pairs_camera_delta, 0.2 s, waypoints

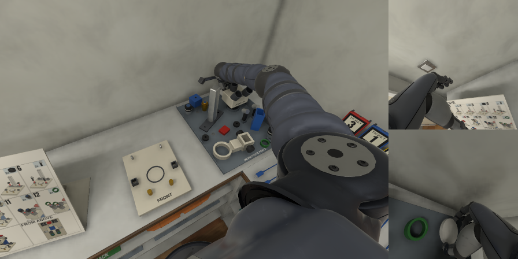R 169 -209 958, 34 59 73, -3 -77 64, 33, tips 15 13 124, 15 80 125, 7 44 66, -9 41 58, -21 39 53. L -475 -8 268, 0 64 77, 65 59 -49, 96, tips 15 12 123, 21 -106 124, 4 -106 125, -13 -107 122, -28 -104 102. Base. Head -40 50. Camera 645, 0 -64 -77

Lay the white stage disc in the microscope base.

R: position x=+0 y=-8 z=-9 rotation rx=+0.0 ry=+0.0 rz=+0.1 grip=-15 thumb thumb_x=+2 thumb_y=+18 thumb_z=-2 index index_x=+2 index_y=-19 index_z=-3 middle middle_x=+0 middle_y=+0 middle_z=-2 ring ring_x=+0 ring_y=+0 ring_z=-1 little little_x=+0 little_y=+0 little_z=-1 | L: position x=+0 y=+0 z=+0 | base forward=+0 left=+0 turn_left=+0.0 | head pan=+0.1 tilt=-0.2
